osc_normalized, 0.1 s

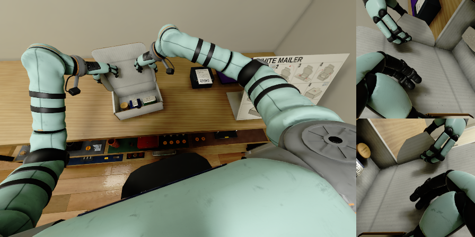R 561 -23 1032, 40 1 -92, 22 97 10, 54, tips 12 -1 104, 18 67 106, 3 64 105. L 558 140 1033, 40 1 -92, -26 96 -10, 54, tips 13 0 104, 18 -67 105, 3 -67 105. Base. Head -17 58. Camera 93 -20 1412, 44 -16 -88, -29 -96 2

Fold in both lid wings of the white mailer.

[-0.007, -0.004, -0.001, -0.013, -0.016, 0.036, -0.20, 0.000, 0.000, 0.000, 0.000, -0.008, 0.000, 0.000, -0.010, 0.000, -0.011, 0.002, 0.000, 0.016, -0.014, -0.035, -0.21, 0.000, 0.000, 0.000, 0.000, 0.010, 0.000, 0.000, 0.010, 0.000, 0.000, 0.000, 0.000, 0.000, 0.000]
